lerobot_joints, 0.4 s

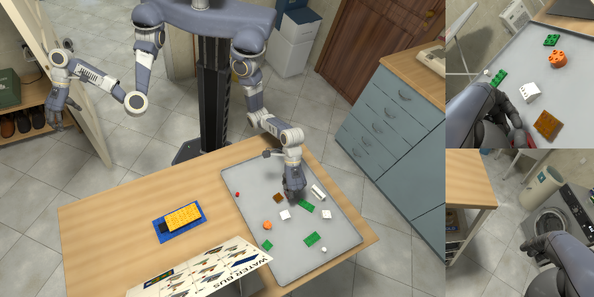R joints -8 64 64 103 -28 -108 -67, 471 -400 1041, 0 0 -100, 100 0 0, 96, tips 15 -12 123, 21 106 124, 4 106 125, -13 107 122, -28 104 102. L joints 80 21 -35 103 18 -82 -7, 387 515 913, 1 2 -100, -84 -55 -1, 0, tips 18 -39 106, 19 -56 108, 6 -43 74, -10 -40 66, -21 -39 59. Torso joints 619. Base. Camera 912 404 1845, -55 -18 -82, -36 93 4
{"right_j1.pos": -8.1, "right_j2.pos": 64.0, "right_j3.pos": 64.4, "right_j4.pos": 102.8, "right_j5.pos": -28.3, "right_j6.pos": -108.2, "right_j7.pos": -66.9, "right_grip.pos": 100, "right_thumb_x.pos": 15.0, "right_thumb_y.pos": -12.0, "right_thumb_z.pos": 123.1, "right_index_x.pos": 21.1, "right_index_y.pos": 105.6, "right_index_z.pos": 124.2, "right_middle_x.pos": 4.0, "right_middle_y.pos": 106.3, "right_middle_z.pos": 125.3, "right_ring_x.pos": -12.5, "right_ring_y.pos": 106.7, "right_ring_z.pos": 121.6, "right_little_x.pos": -28.1, "right_little_y.pos": 104.4, "right_little_z.pos": 102.2, "left_j1.pos": 79.9, "left_j2.pos": 21.3, "left_j3.pos": -34.7, "left_j4.pos": 102.7, "left_j5.pos": 17.8, "left_j6.pos": -82.1, "left_j7.pos": -6.5, "left_grip.pos": 0, "left_thumb_x.pos": 17.9, "left_thumb_y.pos": -38.6, "left_thumb_z.pos": 106.3, "left_index_x.pos": 18.6, "left_index_y.pos": -56.3, "left_index_z.pos": 108.1, "left_middle_x.pos": 6.1, "left_middle_y.pos": -43.1, "left_middle_z.pos": 73.7, "left_ring_x.pos": -9.6, "left_ring_y.pos": -39.7, "left_ring_z.pos": 65.7, "left_little_x.pos": -21.4, "left_little_y.pos": -39.1, "left_little_z.pos": 59.5, "t1.pos": 618.6, "forward.pos": 0.0, "left.pos": 0.0, "turn_left.pos": 0.0}

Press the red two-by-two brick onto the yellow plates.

{"right_j1.pos": -8.2, "right_j2.pos": 64.0, "right_j3.pos": 64.4, "right_j4.pos": 102.8, "right_j5.pos": -28.3, "right_j6.pos": -108.2, "right_j7.pos": -66.9, "right_grip.pos": 100, "right_thumb_x.pos": 14.9, "right_thumb_y.pos": -12.0, "right_thumb_z.pos": 123.1, "right_index_x.pos": 21.1, "right_index_y.pos": 105.6, "right_index_z.pos": 124.2, "right_middle_x.pos": 3.9, "right_middle_y.pos": 106.3, "right_middle_z.pos": 125.3, "right_ring_x.pos": -12.6, "right_ring_y.pos": 106.7, "right_ring_z.pos": 121.6, "right_little_x.pos": -28.2, "right_little_y.pos": 104.3, "right_little_z.pos": 102.2, "left_j1.pos": 80.5, "left_j2.pos": 21.3, "left_j3.pos": -34.0, "left_j4.pos": 102.3, "left_j5.pos": 17.4, "left_j6.pos": -81.9, "left_j7.pos": -6.4, "left_grip.pos": 12, "left_thumb_x.pos": 17.4, "left_thumb_y.pos": -28.2, "left_thumb_z.pos": 107.1, "left_index_x.pos": 17.7, "left_index_y.pos": -65.8, "left_index_z.pos": 107.2, "left_middle_x.pos": 6.0, "left_middle_y.pos": -43.3, "left_middle_z.pos": 74.3, "left_ring_x.pos": -9.7, "left_ring_y.pos": -39.8, "left_ring_z.pos": 66.0, "left_little_x.pos": -21.2, "left_little_y.pos": -39.2, "left_little_z.pos": 59.9, "t1.pos": 618.7, "forward.pos": 0.0, "left.pos": 0.1, "turn_left.pos": 0.0}
